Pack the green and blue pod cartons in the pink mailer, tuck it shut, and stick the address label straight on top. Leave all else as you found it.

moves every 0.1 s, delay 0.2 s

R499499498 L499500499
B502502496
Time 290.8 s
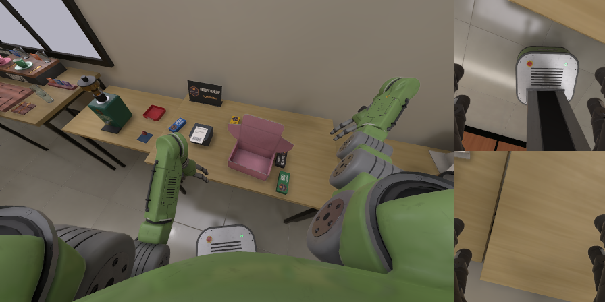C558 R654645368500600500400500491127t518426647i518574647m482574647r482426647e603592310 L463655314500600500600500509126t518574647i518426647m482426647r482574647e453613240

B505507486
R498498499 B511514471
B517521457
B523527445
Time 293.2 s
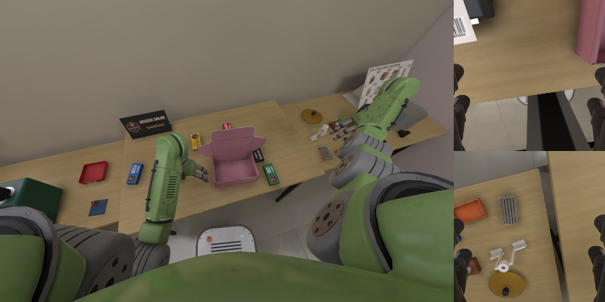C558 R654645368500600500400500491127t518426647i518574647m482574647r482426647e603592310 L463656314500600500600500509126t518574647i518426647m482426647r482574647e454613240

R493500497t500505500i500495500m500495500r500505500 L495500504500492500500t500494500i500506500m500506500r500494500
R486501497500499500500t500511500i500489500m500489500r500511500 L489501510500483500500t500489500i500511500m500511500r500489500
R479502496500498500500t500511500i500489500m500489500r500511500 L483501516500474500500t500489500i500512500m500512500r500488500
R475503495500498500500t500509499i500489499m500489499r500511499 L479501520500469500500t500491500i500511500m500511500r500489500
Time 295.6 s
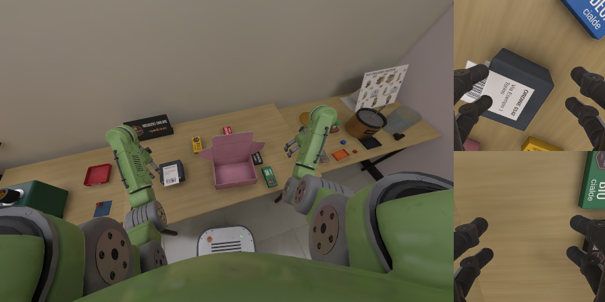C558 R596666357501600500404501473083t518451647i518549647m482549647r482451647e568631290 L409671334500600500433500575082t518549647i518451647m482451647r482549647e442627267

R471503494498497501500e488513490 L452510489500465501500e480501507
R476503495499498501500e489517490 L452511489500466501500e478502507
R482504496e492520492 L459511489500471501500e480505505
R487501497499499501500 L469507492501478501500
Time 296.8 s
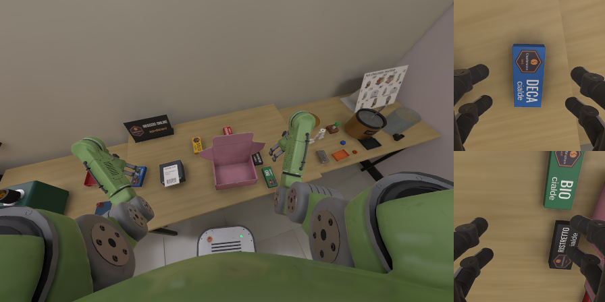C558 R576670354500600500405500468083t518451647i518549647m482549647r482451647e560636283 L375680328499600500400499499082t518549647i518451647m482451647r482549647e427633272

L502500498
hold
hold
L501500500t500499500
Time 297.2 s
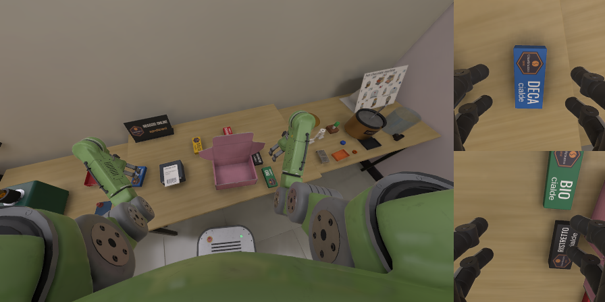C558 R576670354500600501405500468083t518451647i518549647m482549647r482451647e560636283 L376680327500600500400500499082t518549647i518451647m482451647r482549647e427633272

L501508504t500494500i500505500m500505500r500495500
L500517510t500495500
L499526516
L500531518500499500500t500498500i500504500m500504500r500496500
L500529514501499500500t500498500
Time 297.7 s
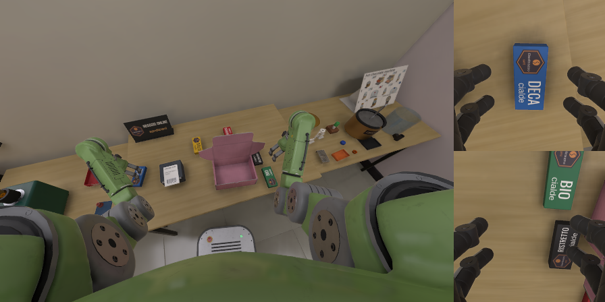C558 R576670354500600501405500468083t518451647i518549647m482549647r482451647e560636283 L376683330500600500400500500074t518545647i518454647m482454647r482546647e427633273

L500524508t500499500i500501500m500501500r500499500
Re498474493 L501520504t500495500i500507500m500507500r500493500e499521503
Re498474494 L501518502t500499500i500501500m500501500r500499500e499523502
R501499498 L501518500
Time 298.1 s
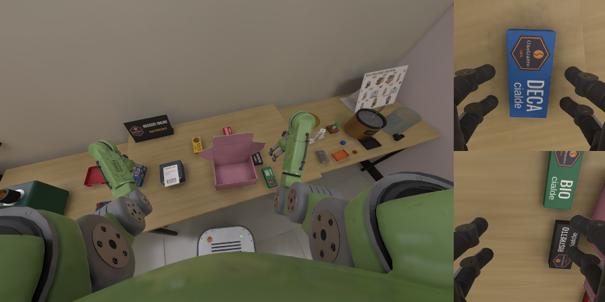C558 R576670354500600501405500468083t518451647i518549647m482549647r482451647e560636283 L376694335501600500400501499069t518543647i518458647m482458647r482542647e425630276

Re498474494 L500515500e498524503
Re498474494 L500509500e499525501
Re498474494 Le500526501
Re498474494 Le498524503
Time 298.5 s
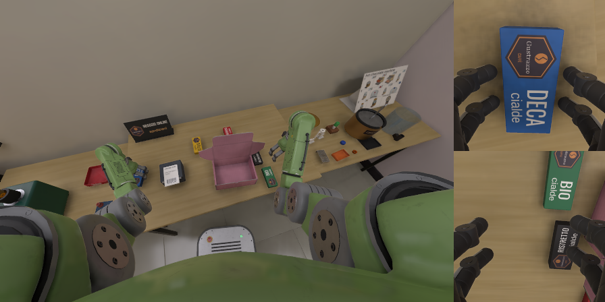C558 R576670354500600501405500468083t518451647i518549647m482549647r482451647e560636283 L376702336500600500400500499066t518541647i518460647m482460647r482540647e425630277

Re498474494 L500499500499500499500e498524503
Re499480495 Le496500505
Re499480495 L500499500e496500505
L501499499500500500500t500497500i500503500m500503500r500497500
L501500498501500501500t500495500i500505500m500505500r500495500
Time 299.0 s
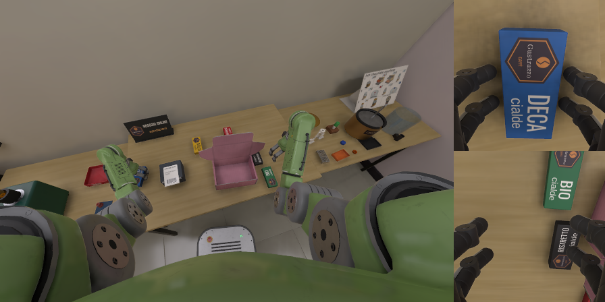C558 R576670354500600501405500468083t518451647i518549647m482549647r482451647e560636283 L376704336500600501400500499066t518542647i518459647m482459647r482541647e425630277

Lt500495500
Lt500495500i500505500m500505500r500495500
Lt500495500i500505500m500505500r500495500
Lt500495500i500505500m500505500r500495500
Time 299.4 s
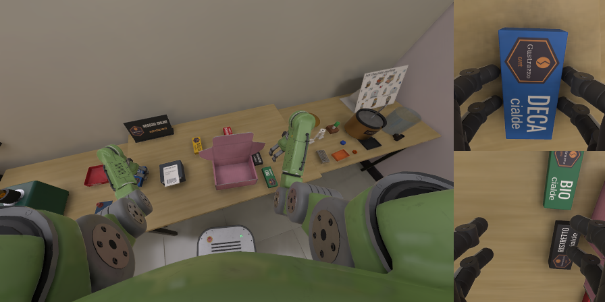C558 R576670354500600501405500468083t518451647i518549647m482549647r482451647e560636283 L376704336499600501400499499058t518537647i518463647m482463647r482537647e426631276

Lt500495500i500505500m500505500r500495500
Lt500498499i500504499m500504499r500496499
Lt500494499i500511498m500511498r500490498
Lt500489497i500517496m500517496r500483496
L501497499t500488498i500518496m500518496r500482496
L501488499499500499500t500488497
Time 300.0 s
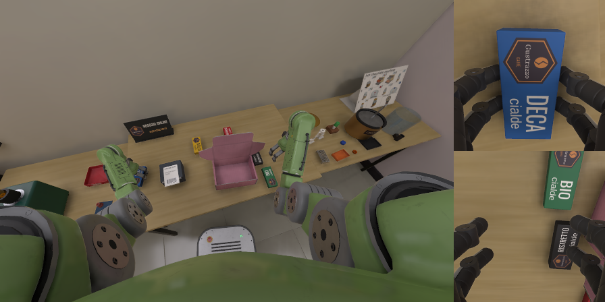C558 R576670354500600501405500468083t518451647i518549647m482549647r482451647e560636283 L376704336499600501400499499050t518533646i518467647m482467647r482533647e425631276

L502477500499501499500
L504466501499503500500
L510460501500507500500
L520457504500515500500
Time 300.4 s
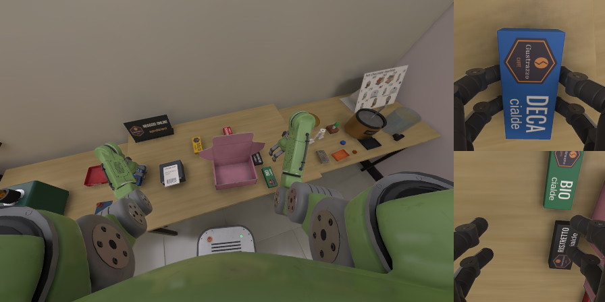C558 R576670354500600501405500468083t518451647i518549647m482549647r482451647e560636283 L376700336500600501400500499048t518532646i518468647m482468647r482532647e425631277

L532459507500524499500
L542467510499530499500
L548476511499533500500
L552480511499535500500
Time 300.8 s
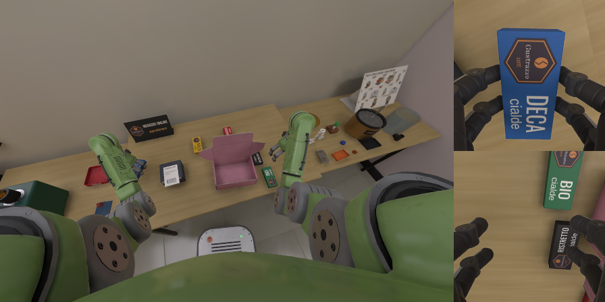C558 R576670354500600501405500468083t518451647i518549647m482549647r482451647e560636283 L384683338500600501402500519047t518532646i518468647m482468647r482532647e429632276

L555482511500535499500
L557483510500535499500
L557486508500534499500
L555488507500533499500
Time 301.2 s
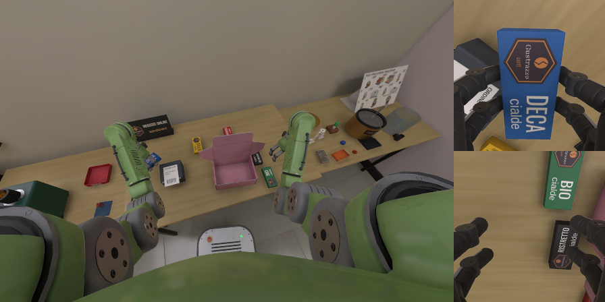C558 R576670354500600501405500468083t518451647i518549647m482549647r482451647e560636283 L404674343500600501422499562047t518532646i518468647m482468647r482532647e437634276

L551490506500531499500
L540492504500524500500
L527495502500517500500
L513497501
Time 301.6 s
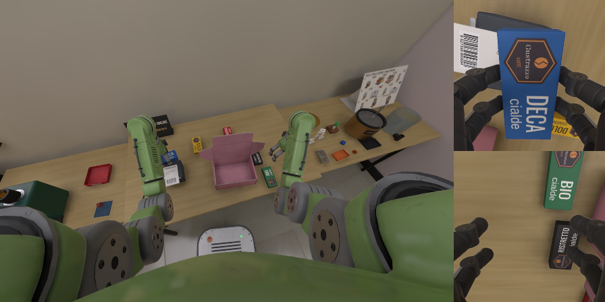C558 R576670354500600501405500468083t518451647i518549647m482549647r482451647e560636283 L424670346500600501454499589047t518532646i518468647m482468647r482532647e445634276

L503499500500503499500
hold
hold
hold
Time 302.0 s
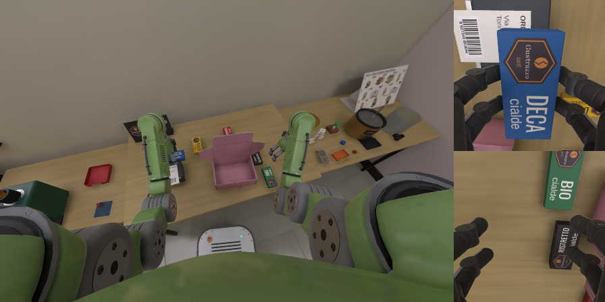C558 R576670354500600501405500468083t518451647i518549647m482549647r482451647e560636283 L434668348500600500473500596047t518532646i518468647m482468647r482532647e447633277

hold
L500498499
L499498499
hold
hold
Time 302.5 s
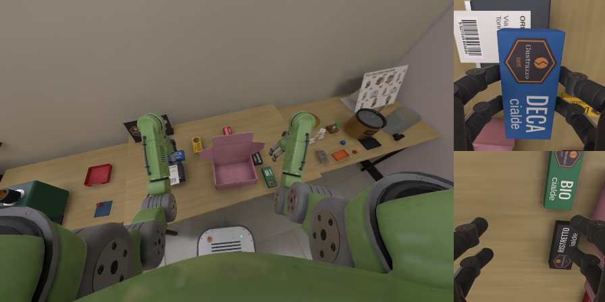C558 R576670354500600501405500468083t518451647i518549647m482549647r482451647e560636283 L434668348500600500474500596047t518532646i518468647m482468647r482532647e447633277

hold
B496499497
B484495490
B469490480
B457486473
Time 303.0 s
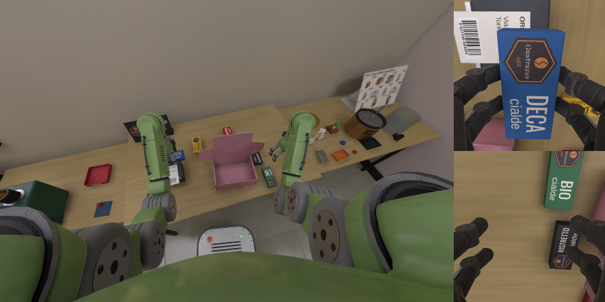C558 R576670353500600500405500468083t518451647i518549647m482549647r482451647e560636283 L433668348500600500474500596047t518532646i518468647m482468647r482532647e447633276

B452485470
B456487473
B469491481
R496500505 B486496491
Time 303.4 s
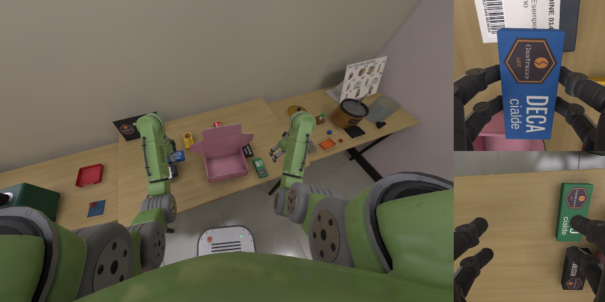C558 R577670352500600501405500468083t518451647i518549647m482549647r482451647e561636281 L434668346501600500474500596047t518532646i518468647m482468647r482532647e448633274

hold
hold
hold
hold
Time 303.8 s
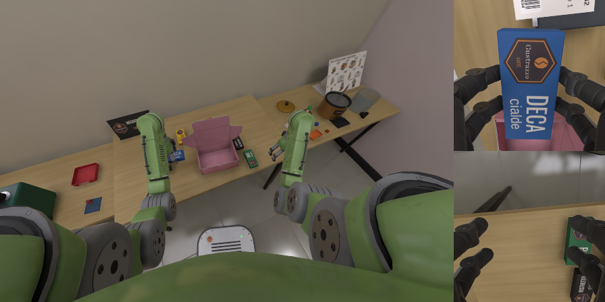C558 R575670356499600501405500468083t518451647i518549647m482549647r482451647e558636287 L432667350500600501474499596047t518532646i518468647m482468647r482532647e445633281

hold
hold
L501498497500500500500
hold
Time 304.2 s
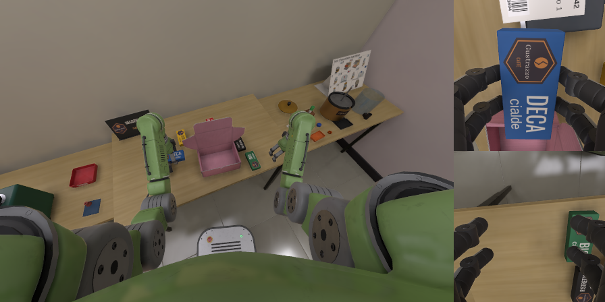C558 R577670353500600500405500468083t518451647i518549647m482549647r482451647e561636282 L434668347500600500473500596047t518532646i518468647m482468647r482532647e448633275

hold
hold
R494501499 L512501498
R488502498 L527501496
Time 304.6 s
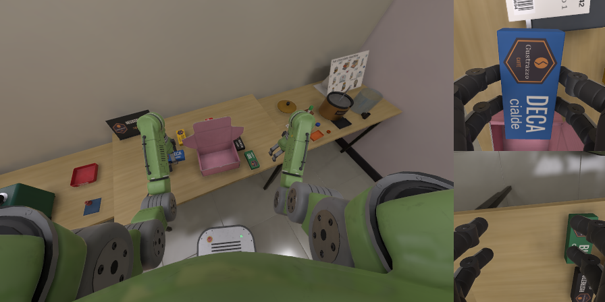C558 R576670354500600501405500468083t518451647i518549647m482549647r482451647e560636284 L433668348500600500473500596047t518532646i518468647m482468647r482532647e447633277

R480504498 L543504498
R475506500 L553506502
R468508503 L557507508
R465510504 L558508511
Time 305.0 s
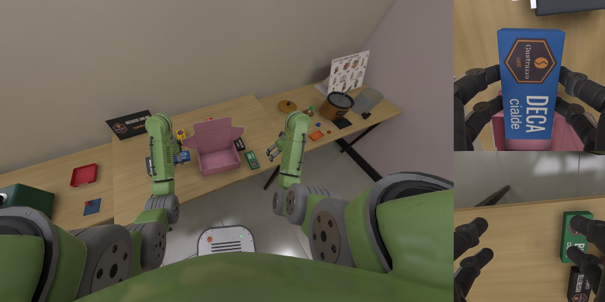C558 R573671354500600500405500468083t518451647i518549647m482549647r482451647e559637282 L441669348500600500473500596047t518532646i518468647m482468647r482532647e451634275

R464510504 L558508514
R465509503 L557508514
R469507501 L555507514
R474505501 L551507513
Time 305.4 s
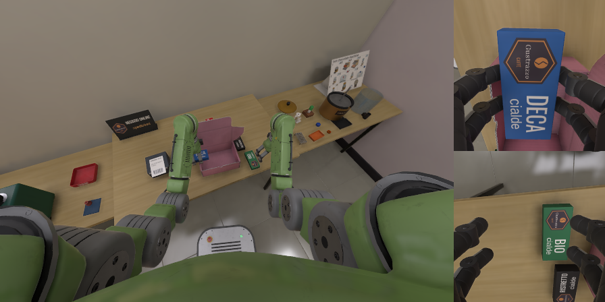C558 R558676355500600500405500468083t518451647i518549647m482549647r482451647e554637282 L467673352500600500474500596047t518532646i518468647m482468647r482532647e459634279

R481504500500500500500 L540505510
R487503500 L528503507
R493501500 L514501504
hold
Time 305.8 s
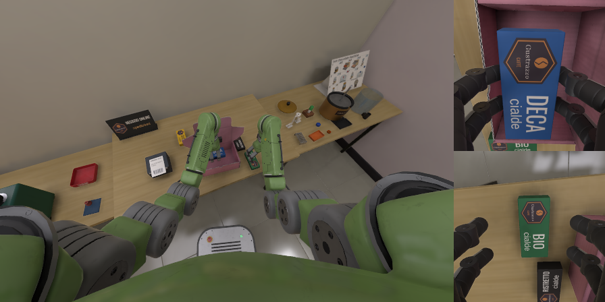C558 R548678356500600500405500468083t518451647i518549647m482549647r482451647e551637282 L486676357500600500474500596047t518532646i518468647m482468647r482532647e467630285

hold
hold
hold
R500499498
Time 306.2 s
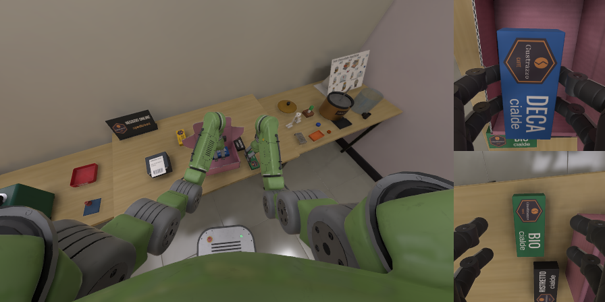C558 R545679357500600500405500468083t518451647i518549647m482549647r482451647e550637282 L491677359500600500473500596047t518532646i518468647m482468647r482532647e468629286

R500499497
hold
hold
hold
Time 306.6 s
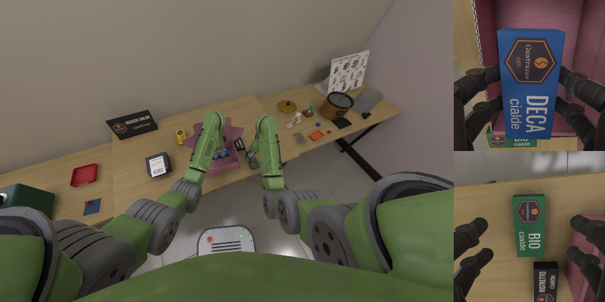C558 R545679356500600500405500468083t518451647i518549647m482549647r482451647e550637282 L491677359500600500473500596047t518532646i518468647m482468647r482532647e468629287

R498508504t500506500i500496500m500496500r500504500 L499509502
R496518509 L499520506500500501500
R495528514i500496500m500496500r500504500 L499530505
R495532516i500496500m500496500r500504500 L499533503
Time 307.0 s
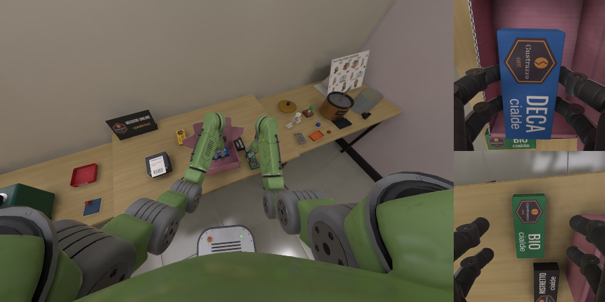C558 R545681358500600500405500468078t518454647i518547647m482547647r482453647e550637283 L491679360500600500474500596047t518532646i518468647m482468647r482532647e468629287

R495530512i500496500m500496500r500504500 L499535500
R496524506t500499500i500500499m500500499r500500499 L499533499
R498520502t500504499i500494499m500494499r500506499 L499527498
R499519500t500502500i500499500m500499500r500501500 L499520498
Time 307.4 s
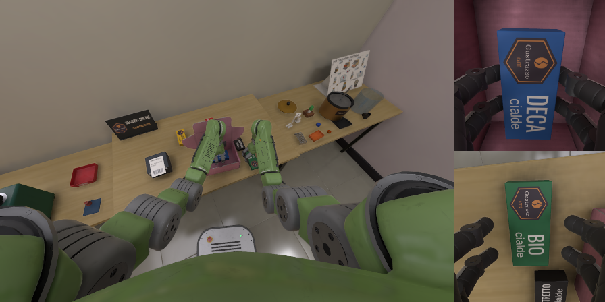C558 R543694363500600499405500468071t518457647i518543647m482543647r482457647e549635286 L491693361499600499474500596047t518532646i518468647m482468647r482532647e468628287

R500517500t500503500i500494500m500494500r500506500 L500514499
R500515500t500499500i500501500m500501500r500499500 L500511499
R499509500t500499500 L500506499
R499503499t500499500 L499502499
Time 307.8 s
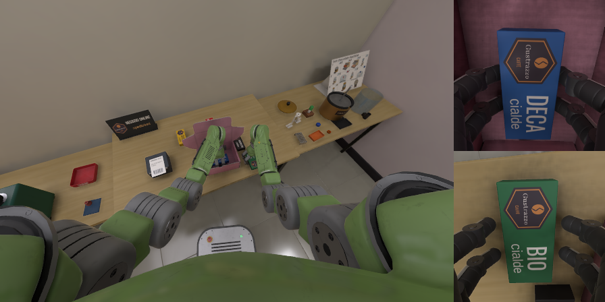C558 R543702364500600499405500468064t518459647i518539646m482539646r482461646e549635287 L491702362500600500473500596047t518532646i518468647m482468647r482532647e469628288

hold
hold
Rt500503500i500497501m500497501r500503501 Lt500492498i500513497m500513497r500487497
Rt500505500i500495501m500495501r500505501 Lt500497499i500504499m500504499r500496499
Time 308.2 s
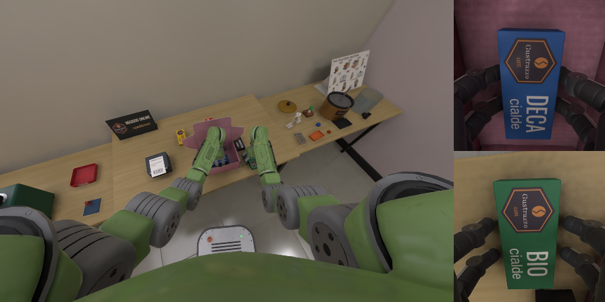C558 R543704364500600500405500468067t518458647i518541646m482541646r482459646e549635287 L491703362500600500473500596047t518532646i518468647m482468647r482532647e469628288

R500499499t500505500i500495500m500495500r500505500 Lt500501500i500499500m500499500r500501500
Rt500505500i500495500m500495500r500505500 Lt500501500i500499500m500499500r500501500
Rt500505500i500495500m500495500r500505500 Lt500501500i500499500m500499500r500501500
Rt500505500i500495500m500495500r500505500 Lt500502500i500498500m500498500r500502500
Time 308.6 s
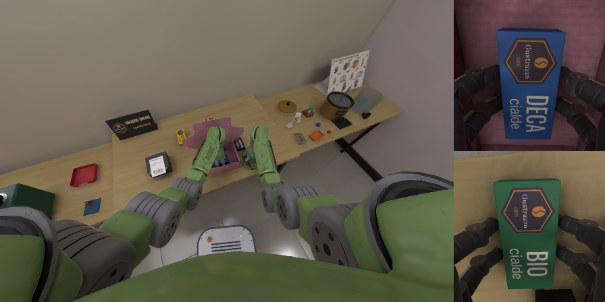C558 R543704364500600500405500468058t518463647i518537647m482537647r482463647e549635287 L491703362500600500473500596051t518533646i518466647m482466647r482534647e469628288

Rt500505500i500495500m500495500r500505500 Lt500505500i500495500m500495500r500505500
Rt500503499i500495499m500495499r500504499 Lt500505500i500495500m500495500r500505500
Rt500507498i500489497m500489497r500511497 Lt500503500
Rt500512497i500482496m500482496r500517496 Li500499500r500501500
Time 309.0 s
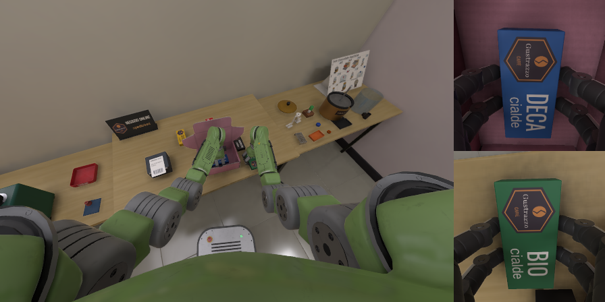C558 R543704364500600500405500468051t518467647i518534647m482534647r482467647e549635287 L491703362500600500473500596056t518536646i518464647m482464647r482536647e469628288

Rr500518496
Rr500517496
hold
Ri500484496
hold
R499497499 L500497498
R499487499500499500500 L500488497
R499475499500498500500 L499476496
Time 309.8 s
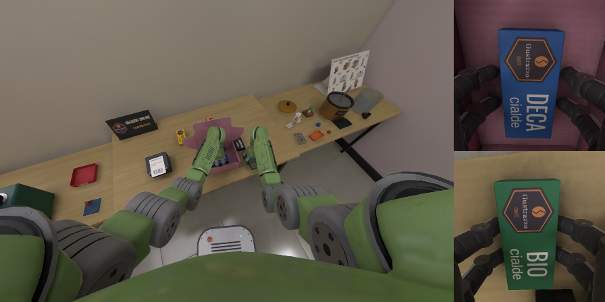C558 R543704364500600500405500468048t518468646i518532646m482532646r482468646e549635287 L491703362500600500473500596062t518539646i518461647m482461647r482539647e469628288

R496462498500494500500 L496462494
R493455496500488500500 L491454491500500499500
R487454495500477500500 L480451487499499498500
R481459494499469500500 L468453483499498498500
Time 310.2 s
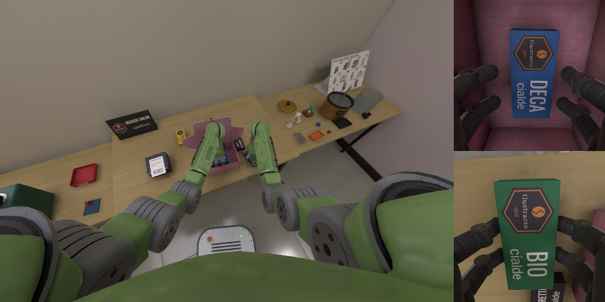C558 R542695363500600500407500464048t518468646i518532646m482532646r482468646e549635286 L491694360500600501474499596062t518539646i518461647m482461647r482539647e468630286

R476468495499464500500 L455460481499498498500
R472477495500462500500 L446469481499498498500
R466487496500462500500 L440479482499499498500
R459493497499463500500 L437486483499499498500
